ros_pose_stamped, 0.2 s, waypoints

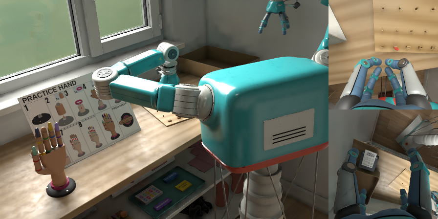R 438 -324 328, 0 0 -100, 0 100 0, 126, tips 0 -73 123, 72 0 123, 0 72 123, -72 0 123. L 382 215 116, 0 0 -100, 82 -57 0, 15, tips 0 14 123, 14 0 123, 0 -14 123, -14 0 123. Base. Camera -936 692 797, 84 -28 -46, -35 -93 -7
right_pose: {position: {x: 0.4380, y: -0.3240, z: 0.3278}, orientation: {x: 0.000, y: -1.000, z: 0.000, w: 0.001}}
right_gripper: {position: 0.1261}
right_thumb: {thumb_x: 0.0000, thumb_y: -0.0726, thumb_z: 0.1232}
right_index: {index_x: 0.0724, index_y: 0.0000, index_z: 0.1233}
right_middle: {middle_x: 0.0000, middle_y: 0.0724, middle_z: 0.1233}
right_ring: {ring_x: -0.0724, ring_y: 0.0000, ring_z: 0.1233}
left_pose: {position: {x: 0.3819, y: 0.2150, z: 0.1159}, orientation: {x: -0.886, y: -0.463, z: 0.001, w: 0.002}}
left_gripper: {position: 0.0149}
left_thumb: {thumb_x: 0.0000, thumb_y: 0.0142, thumb_z: 0.1228}
left_index: {index_x: 0.0140, index_y: 0.0000, index_z: 0.1229}
left_middle: {middle_x: 0.0000, middle_y: -0.0141, middle_z: 0.1232}
left_ring: {ring_x: -0.0140, ring_y: 0.0000, ring_z: 0.1226}
base: {forward: 0.0000, left: 0.0000, turn_left: 0.000}

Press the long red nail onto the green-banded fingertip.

right_pose: {position: {x: 0.4379, y: -0.3237, z: 0.3278}, orientation: {x: 0.000, y: -1.000, z: 0.000, w: 0.000}}
left_pose: {position: {x: 0.4014, y: 0.1755, z: 0.0790}, orientation: {x: -0.890, y: -0.457, z: 0.001, w: 0.003}}
left_gripper: {position: 0.0146}
left_thumb: {thumb_x: 0.0000, thumb_y: 0.0137, thumb_z: 0.1227}
left_index: {index_x: 0.0140, index_y: 0.0000, index_z: 0.1228}
left_middle: {middle_x: 0.0000, middle_y: -0.0144, middle_z: 0.1234}
left_ring: {ring_x: -0.0135, ring_y: 0.0000, ring_z: 0.1223}
base: {forward: 0.0000, left: 0.0001, turn_left: 0.001}
